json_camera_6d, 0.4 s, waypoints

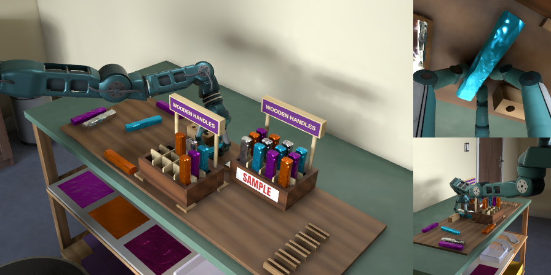R 25 32 1425, -2 84 54, -61 -44 66, 30, tips 0 -30 152, 17 10 150, -18 10 150. Base. Camera 834, 2 -84 -55
{"arm": {"position": [0.025, 0.032, 1.425], "rotation": [-0.791, 0.321, -0.520, -0.611, -0.437, 0.660], "gripper": 0.030, "thumb": [0.000, -0.030, 0.152], "index": [0.017, 0.010, 0.150], "middle": [-0.018, 0.010, 0.150]}, "base": [0.000, 0.000, 0.000]}

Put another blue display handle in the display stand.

{"arm": {"position": [0.026, 0.014, 1.414], "rotation": [-0.791, 0.322, -0.520, -0.611, -0.437, 0.660], "gripper": 0.015, "thumb": [0.000, -0.014, 0.146], "index": [0.011, 0.004, 0.146], "middle": [-0.012, 0.002, 0.146]}, "base": [0.000, 0.000, 0.000]}
